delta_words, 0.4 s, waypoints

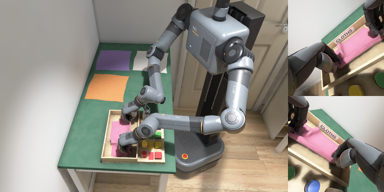R -80 1004 779, 1 100 -1, -100 1 1, 0, tips 16 46 121, 24 57 124, 6 57 124, -13 52 121. L -84 1006 611, -1 100 0, 100 1 -2, 0, tips 17 -43 121, 24 -58 125, 6 -58 124, -13 -52 121. Base. Camera 1051, 0 72 69, 100 0 0

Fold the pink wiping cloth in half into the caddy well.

R right 14 down 16 tipaway 0t504524487i499482492m500490496r500501500 L right 15 down 15 tipaway 0t505475487i498520492m500509495r500499500 B500500499
